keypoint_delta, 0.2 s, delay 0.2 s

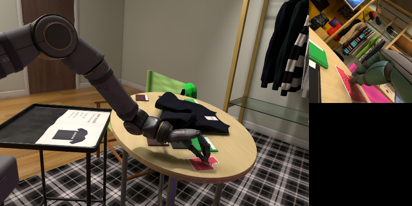R 168 324 549, 64 73 -23, 69 -68 -24, 0, tips 12 33 106, 19 42 106, 4 44 106. Camera 1145, 3 31 95, 100 -8 0

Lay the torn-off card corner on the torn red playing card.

R491498503497503501503497499t501499498i499505499m500503499
